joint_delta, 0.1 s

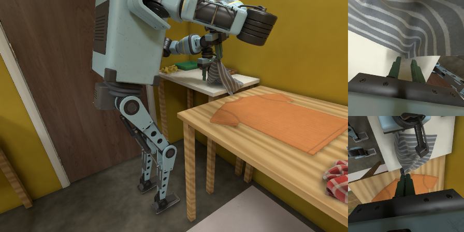R joints 72 55 -60 140 63 -102 -14, 361 -222 976, 24 0 -97, 97 -1 24, 2. L joints 65 -4 -70 80 44 -101 -18, 400 -87 830, -1 0 -100, -100 1 1, 28. Torso joints 476. Base. Camera -351 -909 1127, 46 77 -44, 84 -54 -6

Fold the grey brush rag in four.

R500500500500500500500501 L493500495491493513496500 B500500500
